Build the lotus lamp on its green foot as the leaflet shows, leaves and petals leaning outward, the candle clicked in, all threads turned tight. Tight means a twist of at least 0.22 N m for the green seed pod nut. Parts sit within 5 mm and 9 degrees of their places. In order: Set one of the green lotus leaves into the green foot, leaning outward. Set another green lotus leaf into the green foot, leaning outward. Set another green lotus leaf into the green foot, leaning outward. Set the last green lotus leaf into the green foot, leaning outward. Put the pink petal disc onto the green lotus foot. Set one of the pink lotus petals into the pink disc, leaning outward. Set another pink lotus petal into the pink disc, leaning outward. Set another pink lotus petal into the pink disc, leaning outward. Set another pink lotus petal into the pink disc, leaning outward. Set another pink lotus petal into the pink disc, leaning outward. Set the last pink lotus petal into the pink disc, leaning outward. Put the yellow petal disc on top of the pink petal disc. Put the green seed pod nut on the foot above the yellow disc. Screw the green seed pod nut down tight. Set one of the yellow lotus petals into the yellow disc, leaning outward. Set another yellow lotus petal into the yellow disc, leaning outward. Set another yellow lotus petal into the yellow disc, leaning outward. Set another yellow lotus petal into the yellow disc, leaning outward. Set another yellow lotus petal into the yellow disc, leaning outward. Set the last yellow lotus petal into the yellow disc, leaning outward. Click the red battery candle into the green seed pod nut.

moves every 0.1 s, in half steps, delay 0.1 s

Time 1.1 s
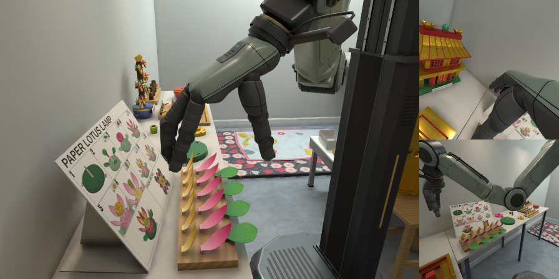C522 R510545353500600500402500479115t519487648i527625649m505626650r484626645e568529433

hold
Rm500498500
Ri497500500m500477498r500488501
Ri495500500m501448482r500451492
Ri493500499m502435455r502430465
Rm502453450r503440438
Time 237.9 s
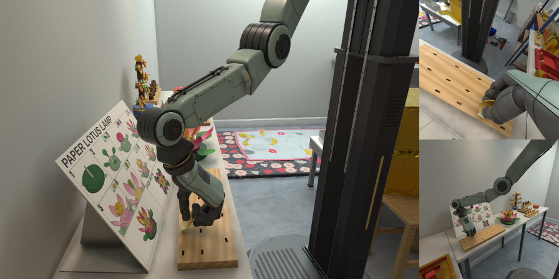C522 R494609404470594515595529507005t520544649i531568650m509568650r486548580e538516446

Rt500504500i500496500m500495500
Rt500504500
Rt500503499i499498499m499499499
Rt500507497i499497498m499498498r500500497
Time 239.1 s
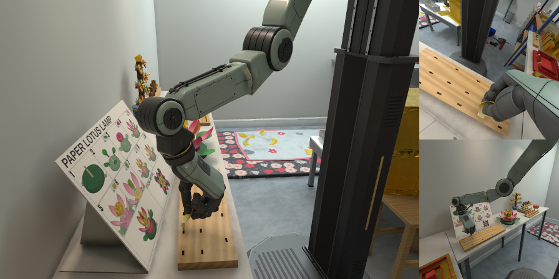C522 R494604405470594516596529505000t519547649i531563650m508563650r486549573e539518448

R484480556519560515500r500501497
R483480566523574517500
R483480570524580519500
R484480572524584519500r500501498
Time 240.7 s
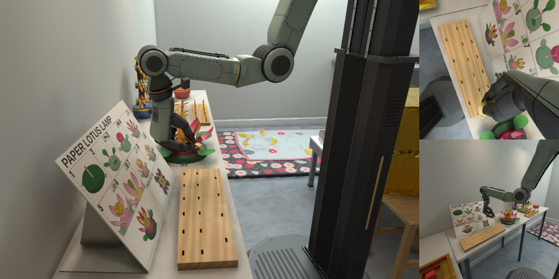C522 R489587464562567541443574465000t519547649i531563650m508563650r486551567e550532481

R499498512505516504500
hold
hold
hold
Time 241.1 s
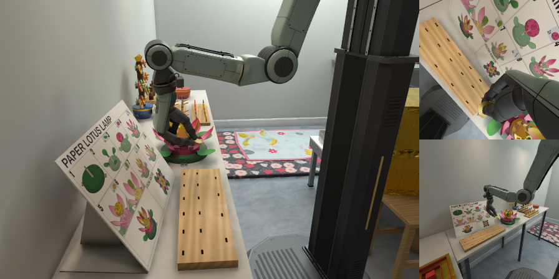C522 R489586469566569529433572482000t519547649i531563650m508563650r486551567e552533484

hold
R498496530506536508500
R496490561512576518500
R497486576511590521500
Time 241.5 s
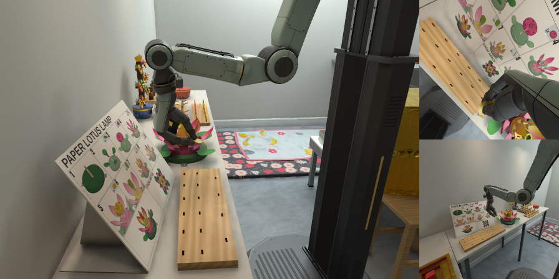C522 R489586471567570524430571490000t519547649i531563650m508563650r486551567e553534485

R499486575511588521500
R499488575513588520500
R498490573513590520500
R501490574512590518500
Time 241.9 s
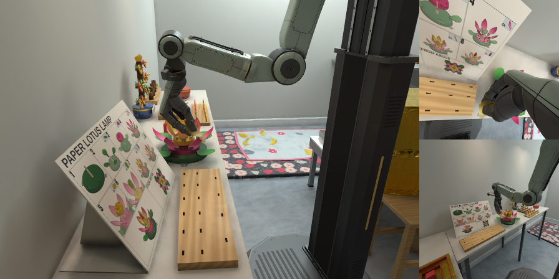C522 R488583486558580486432557545000t519547649i531563650m508563650r486551567e561536490

R502490576512588518500
R505488577512588518500
R507490578512590518500
R509490577512590518500
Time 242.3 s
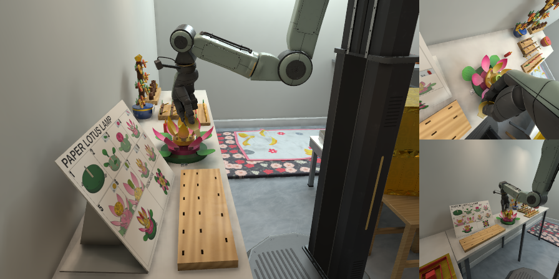C522 R487581501527589462471545585000t519547649i531563650m508563650r486551567e568537492

R512490578512588518500
R515490578513588520500
R516490577513588520500
R519492574512586518500
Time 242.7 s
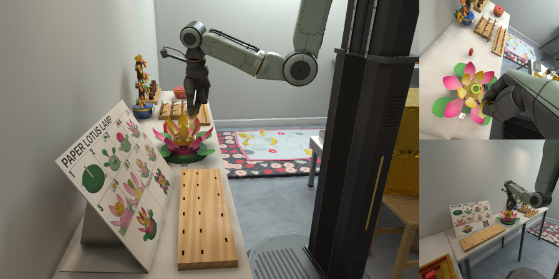C522 R487579518487593465526537589000t519547649i531563650m508563650r486551567e573538493

R520498567510580515500
R516518551508564507500
R509540534505544502500
R503556519502524499500
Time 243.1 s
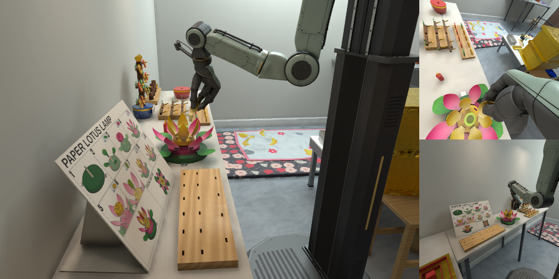C522 R490579534462592487568537564000t519547649i531563650m508563650r486551567e574538494

R501562506
R502548499
R501528497
hold
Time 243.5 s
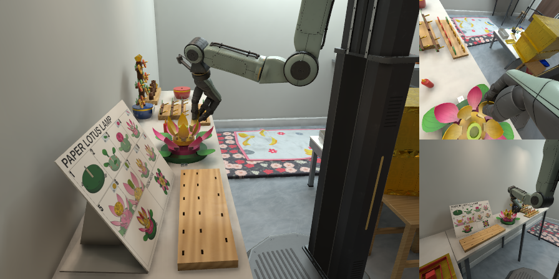C522 R491591536461592492574536556000t519547649i531563650m508563650r486551567e574538494

R500502500
hold
hold
hold
R497502499504500495500
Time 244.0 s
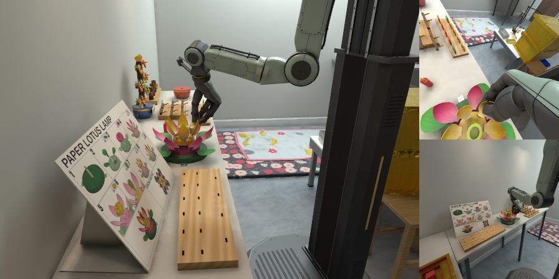C522 R491593536461592492574536556000t519547649i531563650m508563650r486551567e574538494

R493504499508500494500
R496508497
R504510495
R503508501
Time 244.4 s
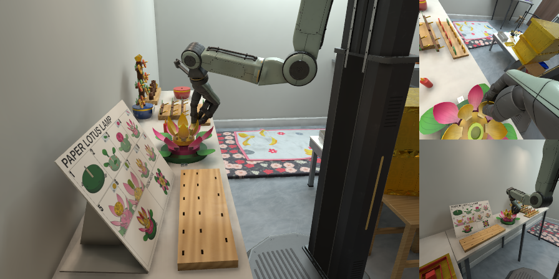C522 R490594536464593495575532558000t519547649i531563650m508563650r486551567e573538494

R497504506
R494506501
R496510493
R498508492
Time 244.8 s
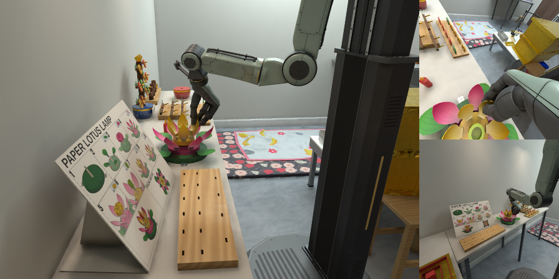C522 R490596536464593495575532558000t519547649i531563650m508563650r486551567e572538494

hold
hold
hold
hold
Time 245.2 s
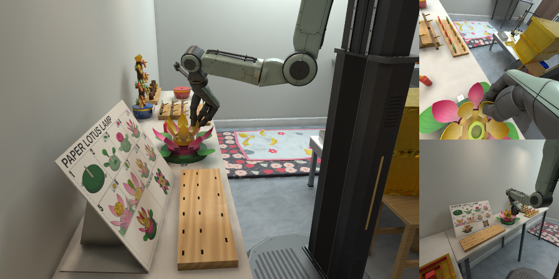C522 R490596535464593495575532558000t519547649i531563650m508563650r486551567e572538494

R497508499t500504499i500498499m500498499
R496514497t501500500i500499500m500499500
R499510498t500499500i500501500m500501500
Rm500501500
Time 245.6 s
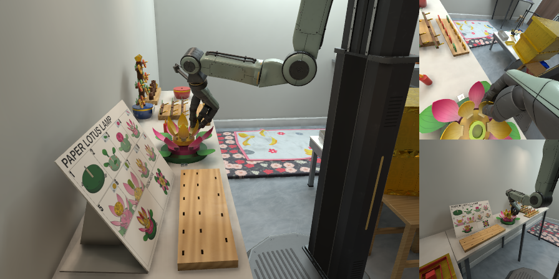C522 R489598535464593495575532558000t520546649i531563650m508563650r486551567e572538494

R500500500t500499500i500501500m500502500
Ri500502500
R500498500t500495500i500505500m500505500r500500501
R500496500t500492499i500510500m500509499r500498506
